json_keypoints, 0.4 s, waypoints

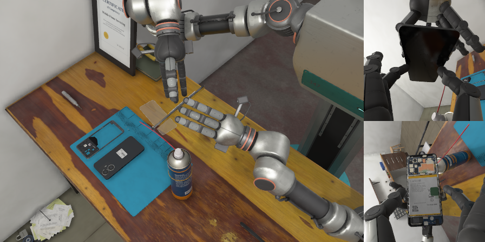R 509 -286 347, 52 61 -60, -43 -42 -80, 71, tips 0 -45 145, 23 102 129, 0 44 147, -23 102 130. L 515 -241 325, 38 -89 25, -44 -42 -80, 53, tips 0 34 145, 23 -82 144, 0 -36 147, -23 -82 144. Camera 865 129 975, -40 -44 -80, -70 71 -4
{"right": {"points": [447.2, -358.4, 419.1, 528.6, -266.3, 382.6, 489.3, -304.8, 310.4], "thumb": [0.0, -44.9, 145.0], "index": [23.0, 102.3, 129.3], "middle": [0.0, 43.6, 147.2], "ring": [-23.0, 101.9, 129.9]}, "left": {"points": [468.5, -134.6, 294.1, 498.6, -256.4, 295.4, 530.5, -225.9, 353.7], "thumb": [0.0, 34.4, 144.6], "index": [23.0, -81.8, 143.8], "middle": [0.0, -36.4, 146.9], "ring": [-23.0, -81.8, 143.8]}}

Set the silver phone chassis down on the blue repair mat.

{"right": {"points": [447.3, -346.5, 412.9, 528.6, -253.9, 376.8, 489.3, -292.7, 304.2], "thumb": [0.0, -45.2, 145.0], "index": [23.0, 101.8, 130.0], "middle": [0.0, 43.9, 147.2], "ring": [-23.0, 102.0, 129.9]}, "left": {"points": [468.4, -134.6, 294.4, 501.7, -253.3, 301.6, 527.2, -228.9, 348.3], "thumb": [0.0, -2.6, 128.9], "index": [23.0, -81.4, 144.0], "middle": [0.0, 20.4, 116.8], "ring": [-23.0, -81.4, 144.0]}}
